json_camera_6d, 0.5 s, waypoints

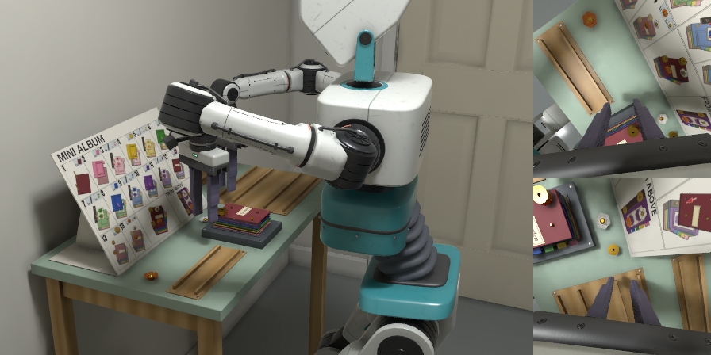R -110 19 1841, -1 93 36, -68 -27 69, 33. L -146 84 1597, -1 93 37, -69 -27 67, 46. Base. Camera 728, 0 -93 -36
{"right": {"position": [-0.110, 0.019, 1.841], "rotation": [-0.737, 0.241, -0.632, -0.676, -0.271, 0.685], "gripper": 0.033}, "left": {"position": [-0.146, 0.084, 1.597], "rotation": [-0.720, 0.251, -0.647, -0.694, -0.268, 0.668], "gripper": 0.046}, "base": [0.000, 0.000, 0.000]}

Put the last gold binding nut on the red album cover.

{"right": {"position": [-0.138, 0.054, 1.788], "rotation": [-0.623, 0.279, -0.730, -0.782, -0.236, 0.577], "gripper": 0.034}, "left": {"position": [-0.214, 0.133, 1.503], "rotation": [-0.709, 0.253, -0.658, -0.705, -0.261, 0.659], "gripper": 0.046}, "base": [0.000, 0.000, 0.000]}
